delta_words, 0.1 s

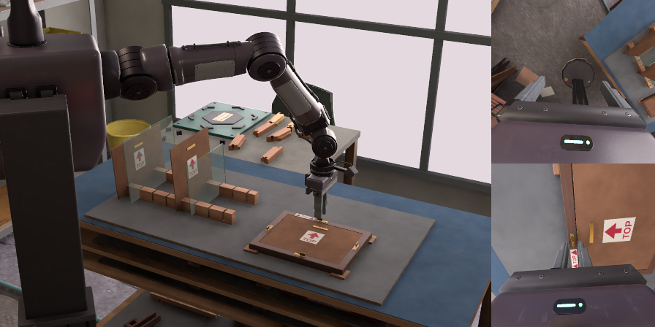R 213 946 1767, 0 100 -1, -48 0 -87, 18. L -677 563 1812, 0 100 0, 96 0 27, 110. Base. Camera 1005, 0 41 91, 100 0 0

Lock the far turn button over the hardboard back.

R down 11 near 1 close 18 L near 1 tipaway 0 B500500500
